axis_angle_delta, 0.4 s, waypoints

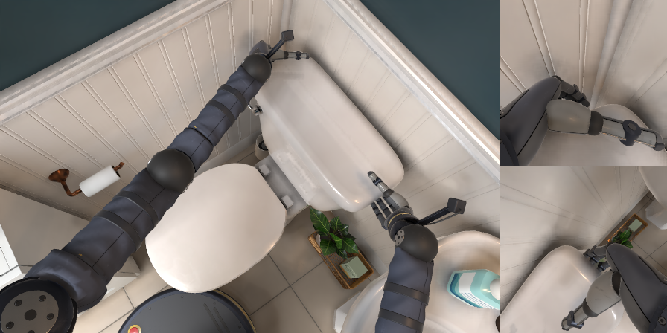R 737 107 349, 22 88 -41, 39 -47 -79, 96, tips 15 -18 120, 23 105 124, 6 93 127, -12 84 123, -29 82 109. L 756 554 314, 58 -15 -80, -9 -99 12, 76, tips 89 25 88, 21 -67 125, 3 -65 126, -13 -64 122, -28 -64 109. Camera 351 102 1151, 18 27 -95, 82 -57 0

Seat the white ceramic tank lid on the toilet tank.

right position: 0.0 -0.9 -0.9; rotation: -0.78 -0.59 0.20 0.5; thumb: 0.0 0.0 0.0; index: -0.5 -0.6 0.3; middle: -0.4 0.1 -0.2; ring: 0.0 0.1 0.0; little: 0.0 0.0 0.0
left position: -0.1 -0.1 0.2; rotation: 0.23 -0.87 -0.44 0.1; gripper: 7.6; thumb: 0.0 0.0 0.0; index: 0.0 0.0 0.0; middle: 0.0 0.0 0.0; ring: 0.0 0.0 0.0; little: 0.0 0.0 0.0
